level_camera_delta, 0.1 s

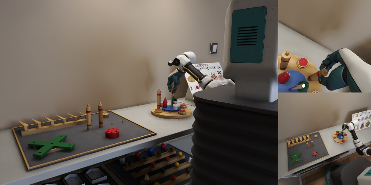R 207 260 1344, -3 100 -3, -44 1 90, 12, tips 15 34 125, 24 61 125, 6 61 125, -9 40 61, -21 39 55. Base. Camera 1205, 0 20 98, 100 0 0

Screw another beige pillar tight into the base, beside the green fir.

R499499500499560497488t501508498i499496499m500496498r499500497l500500498 B500500500
